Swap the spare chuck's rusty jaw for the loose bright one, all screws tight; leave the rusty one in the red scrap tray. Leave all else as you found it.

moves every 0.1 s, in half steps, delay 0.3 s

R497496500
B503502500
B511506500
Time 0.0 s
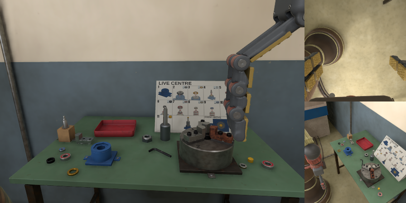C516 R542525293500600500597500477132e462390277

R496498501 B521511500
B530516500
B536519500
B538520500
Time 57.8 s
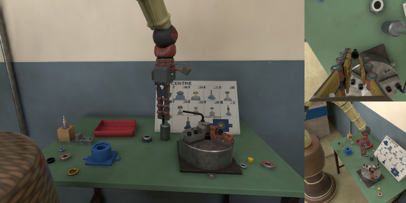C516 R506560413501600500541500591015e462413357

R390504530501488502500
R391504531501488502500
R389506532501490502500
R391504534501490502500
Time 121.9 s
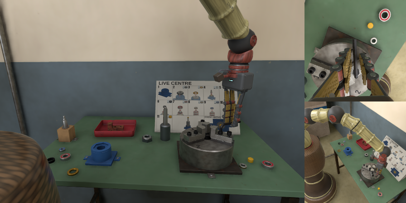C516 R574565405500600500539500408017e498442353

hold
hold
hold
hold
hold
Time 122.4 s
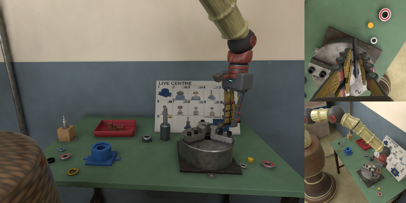C516 R573565405500600500539500408009e498442353

hold
hold
hold
hold
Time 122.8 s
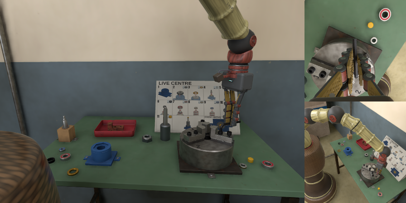C516 R573565405500600500539500408006e498442353

hold
hold
R496492498
R496488498
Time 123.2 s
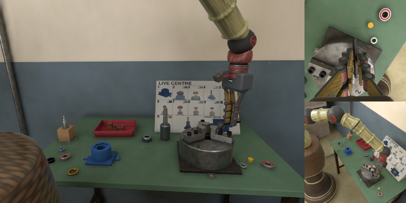C516 R573565405500600500539500408006e498442353

R496484498
R496484498
R496486498
R499486498500502500500
R504484495500510500500
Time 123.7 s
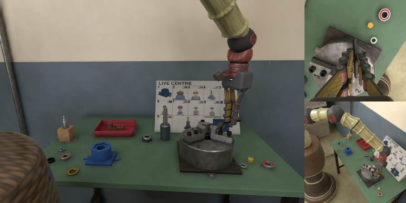C516 R573563405500600500539500408006e498440353

R510480487502522499500
R518480474500544497500
R524484465500564497500
R520490463502572496500
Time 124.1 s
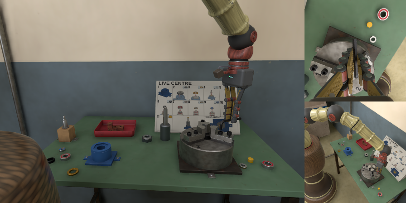C516 R574561404500600500534500406006e498439352

R517496465502568496500
R507502475500550497500
R499506486499530498500
R497504492499514498500
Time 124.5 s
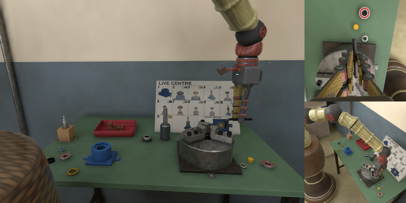C516 R579559396503600501482501402006e499437348

R498498497
hold
hold
hold
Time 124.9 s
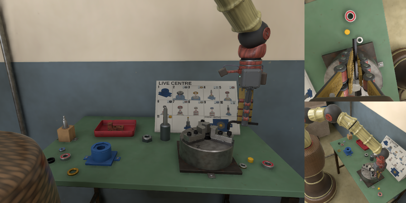C516 R580561395503600500468501405006e499438347

R497498490500498500500
R497500482500494500500
R498500484
R498500491
R496500498
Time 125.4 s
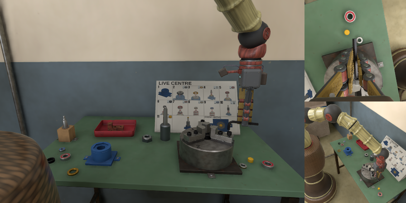C516 R580561393503600499470500405006e499437347

R494500499
R498498501500498500500
hold
R500498497
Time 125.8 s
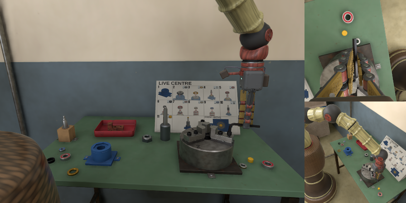C516 R580562392503600500471501404006e499437346

R500498493502502499500
R497498492502504499500
R494498492499504498500
R493498498
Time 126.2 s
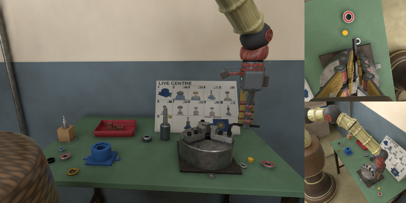C516 R580562392503600500472501404006e500438346

R494500502497496500500
R497500502
R497502500
R498500497
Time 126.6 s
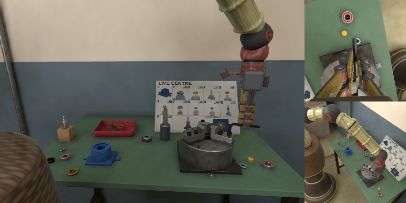C516 R580562392503600500469501405006e500437346

hold
hold
R496496498
R495498496500502497500
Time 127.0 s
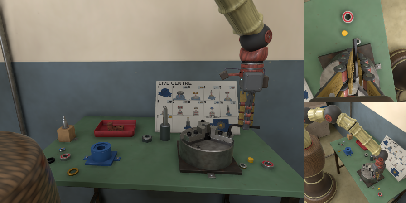C516 R580563392503600500471500404006e500438346

R494500492500516497500
R492496486499530498500
R491496484498536501500
R489496486498538501500
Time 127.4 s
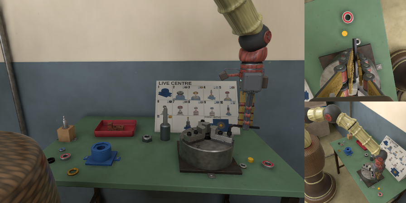C516 R579563392505600500466501406006e499437346

R488496484498538501500
R488496487500538500500
R488496487500534500500
R490496490498528501500
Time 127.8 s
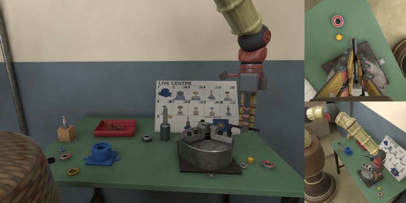C516 R578563389504600498441501419006e498435345

R492498493501514504500
R498498497504502505516
R499498498504498502500
hold
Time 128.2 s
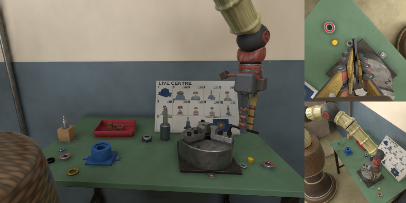C516 R576563387502600498426501433006e498435344

hold
hold
hold
hold
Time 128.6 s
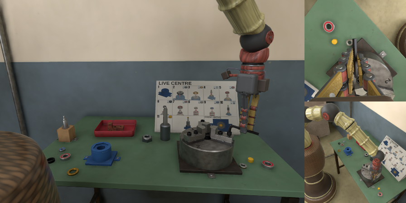C516 R576563387502600500427501432010e499435344

hold
hold
hold
R496480498501500502500
R496466498501500504500
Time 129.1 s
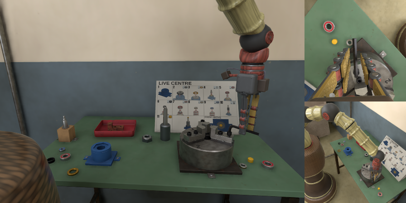C516 R577563387502600500427501432022e499435344

R500464500
R503474508500500500477
R511486524
R517494537
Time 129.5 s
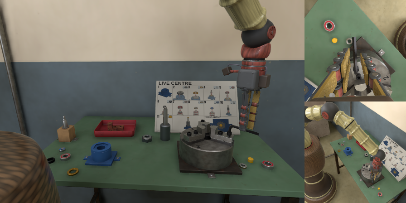C516 R576559387500600500427500432022e498433343

R517504537
R513510528
R503522510
R497526500
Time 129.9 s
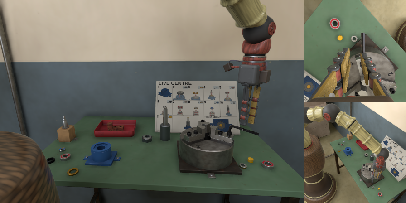C516 R580558394500600499427499432022e500438347

R496518495
hold
hold
R496496498
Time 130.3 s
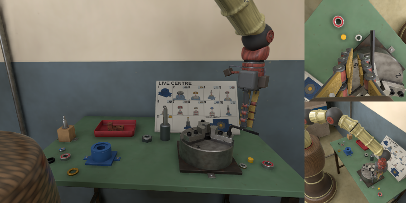C516 R581563395500600500427500432001e501442348

hold
hold
hold
R494498475
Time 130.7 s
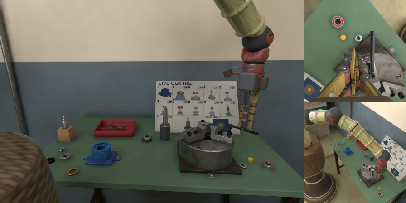C516 R581563395500600500427500432000e501442348

R485498454
R468496444
R449494451
R420496470
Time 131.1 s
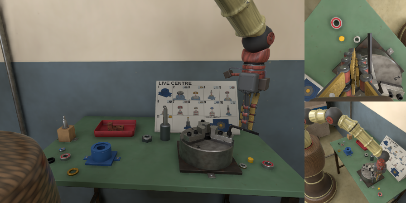C516 R579564389500600500427500432000e501439345

R402496498
R408496544
R432498580
R481500599500500503500
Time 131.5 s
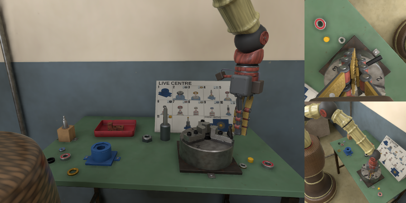C516 R562564385501600500427501432000e493428342

R530498597
R573498568
R596496528
R596494476
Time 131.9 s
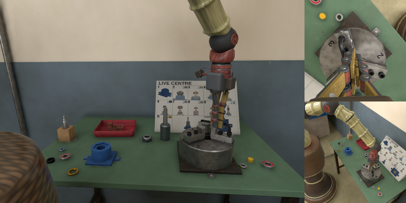C516 R559564403500600499427500432000e491433353

R580494433
R537494403
R491494394
R443494413
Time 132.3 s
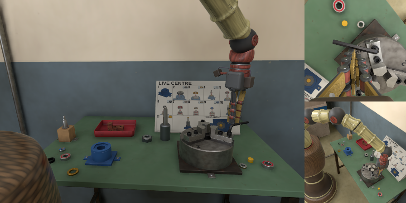C516 R580564399499600500427499432000e501444351

R411496447
R396498495
R404498539
R437498579
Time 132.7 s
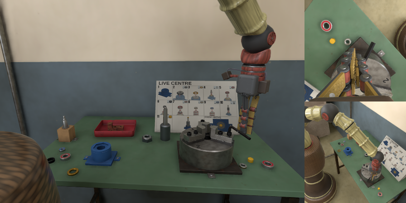C516 R570564384500600501427501432000e496431342

R478498601
R529498596
R569498573
R596496526
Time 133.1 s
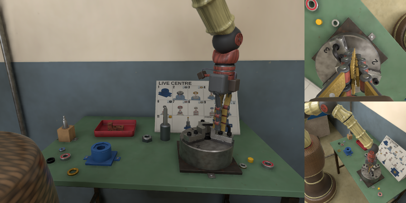C516 R557564401500600500427500432000e489430350

R600496480
R577494433
R540494403
R491492397
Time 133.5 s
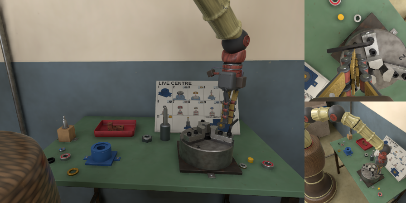C516 R577565404499600499427499432000e499444354

R446494411
R412496448
R396498490
R405498540
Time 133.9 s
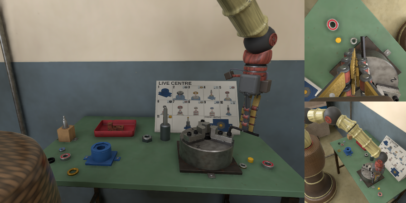C516 R576564386500600501427500432000e499435343

R431498578
R481498599
R527498597
R569498569
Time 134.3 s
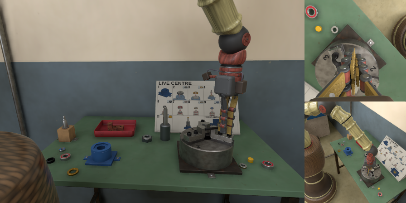C516 R557564392500600500427500432000e489428347

R594498532
R597494480
R581494435
R540492403
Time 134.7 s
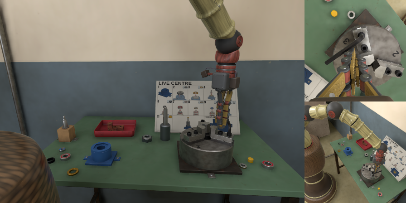C516 R569565408499600499427499432000e496441355

R495494396
R446494413
R413496443
R397496492
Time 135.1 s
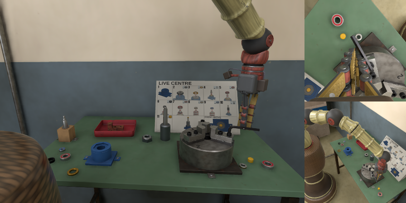C516 R579565390499600500427500432000e501440345

R403498537
R434498579
R474498599
R527496597
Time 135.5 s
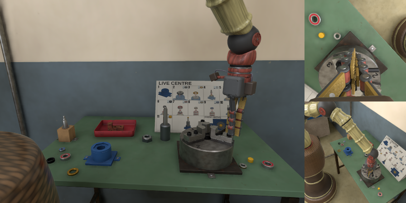C516 R560564387500600501427501432000e491428344

R568498574
R593496528
R597496483
R575494449
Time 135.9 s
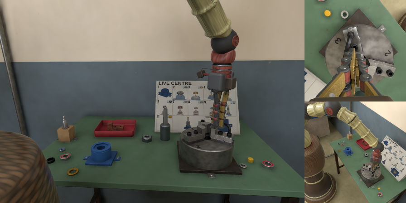C516 R566565408499600499427499432000e493438354

R543496438
R517496442
R503496453
R495496466
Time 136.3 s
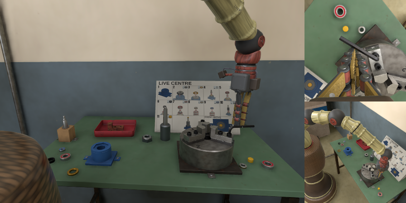C516 R580565399499600500427499432000e501445350

R494496472
R493498478
R493498480
hold
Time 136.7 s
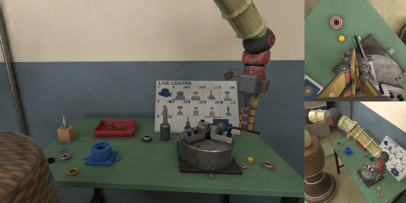C516 R580565393500600501427500432000e501442346

hold
R496498491
hold
R497498492
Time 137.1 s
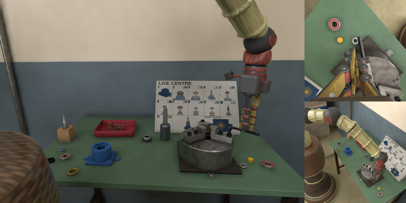C516 R580565391500600501427501432000e501441345

R504498502
R510494513
R508480514
R499468506502498499500
R486466491513498488500
R473476478526496478500
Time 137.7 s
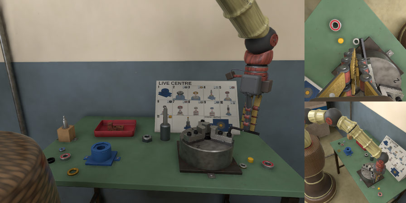C516 R582564392499600500427500432000e502443347

R471484474536494471500
R477492480538494467522
R486498485533496471500
R492502489528498477500e485488469
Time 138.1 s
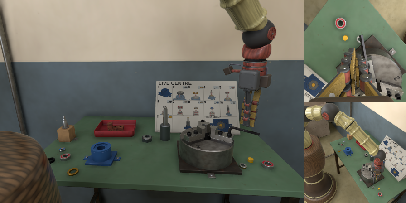C516 R579559391510599513429516431000e494428338

R493500490524498479500
R490500487523498481500
R488496487523496481500
R489496488524496479500
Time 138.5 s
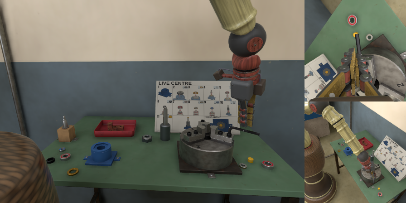C516 R576560388529589536437546437000e488424331

R489498488525496477500
R487504490527496475500
R484506489533494473500e465564466
R483506488539494469500
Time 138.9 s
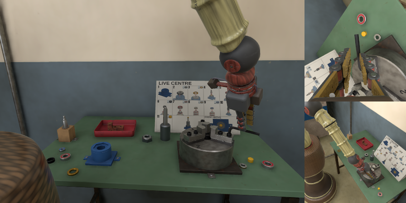C516 R574560386540576551447564445022e476435321

R489508486544494462500
R489510488545494459500
R493512490545494459500
R495516494544494462500e580590503
